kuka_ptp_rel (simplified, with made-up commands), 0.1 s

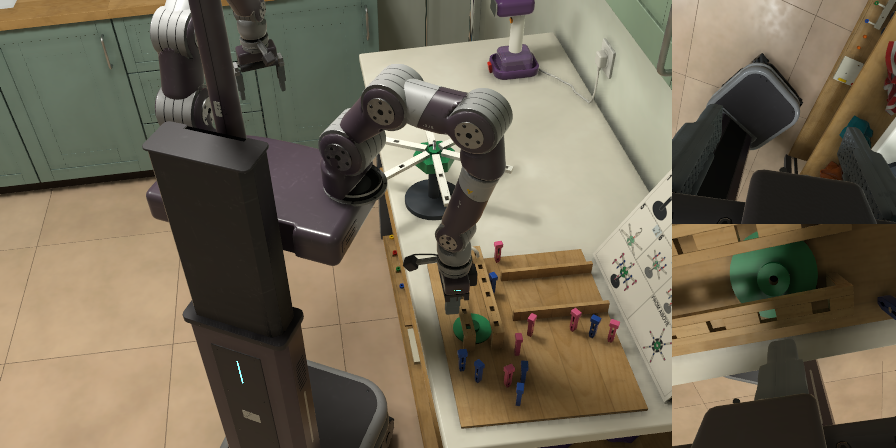R joints 97 36 42 116 0 -15 -35, 32 -409 88, 0 0 -100, -89 -46 0, 0. L joints 5 14 29 103 0 34 35, 412 219 274, 0 0 -100, 64 -77 0, 94. Torso joints 833. Base. Camera -1031 -707 1363, 65 34 -68, 40 -91 -7

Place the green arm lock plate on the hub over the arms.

R: PTP_REL {A1 0.08, A2 1.76, A3 0.52, A4 -1.54, A5 -0.02, A6 -0.72, A7 -0.06}
L: PTP_REL {A1 -0.04, A2 -0.03, A3 -0.01, A4 0.02, A5 -0.02, A6 0.02, A7 0.06}
